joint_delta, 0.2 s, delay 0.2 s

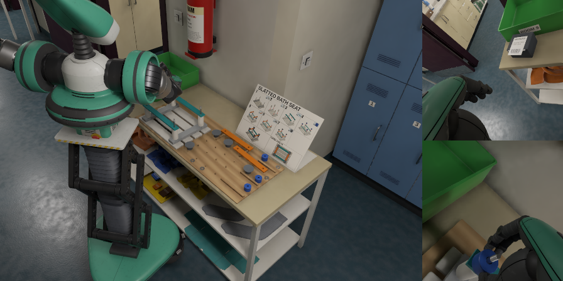R joints 46 5 -45 48 1 -64 66, 631 -121 140, 1 2 -100, 88 -47 0, 24, tips 15 25 125, 24 66 126, 6 64 125, -10 43 56, -22 41 51. L joints 23 123 -50 138 56 -24 58, 328 379 331, 0 0 -100, -100 -1 0, 96, tips 15 12 123, 21 -106 124, 4 -106 125, -13 -107 122, -28 -104 102. Torso joints 420. Base. Camera -1022 -634 1220, 75 13 -65, 18 -98 2

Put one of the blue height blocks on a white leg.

R500500500500500500500508t500495500i500505500m500503500r500500500l501499501 B500500500
